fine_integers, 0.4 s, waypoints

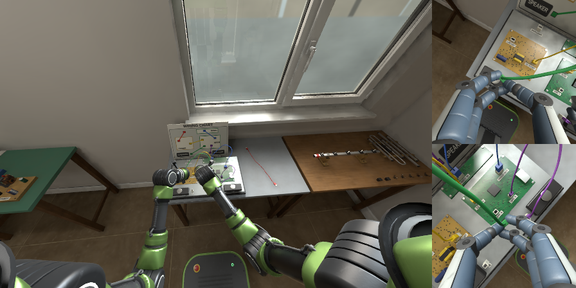R 549 -3 887, 27 -33 -90, -69 -73 6, 0, tips 0 -8 145, 12 10 147, -12 -4 142. L 525 167 927, 35 22 -91, 43 -90 -6, 0, tips 0 6 142, 12 -12 147, -12 4 142. Base. Camera 110 -5 1668, 67 -5 -74, -7 -100 0
54857,-266,88652,26777,-10471,5631,0,0,-752,14456,1152,1024,14712,-1151,-353,14173,52545,16714,92699,-28665,-6351,-5934,0,0,597,14197,1152,-1185,14724,-1151,358,14168,0,0,0

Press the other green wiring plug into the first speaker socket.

55998,-251,84665,26954,-10492,5565,23,0,1507,13228,1152,-2517,12359,-1152,-1521,13406,53546,16688,90729,-28629,-6213,-5971,0,0,-1710,12791,1152,1581,13304,-1152,1504,13471,1,-21,-1
